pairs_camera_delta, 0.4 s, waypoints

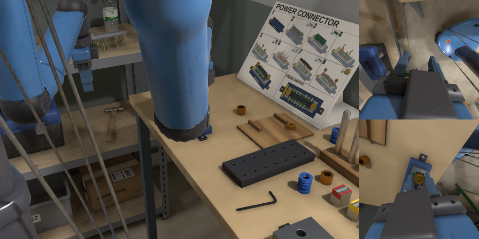R 46 -34 982, 2 86 50, -55 43 -71, 31. L -277 -113 1085, 4 81 59, 21 57 -79, 54. Base. Camera 545, -2 -87 -50

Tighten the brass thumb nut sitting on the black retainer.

R: position x=+0 y=+0 z=+0 rotation rx=-1.0 ry=-44.5 rz=-25.7 | L: position x=+1 y=+0 z=+0 | base forward=+0 left=+0 turn_left=+0.0
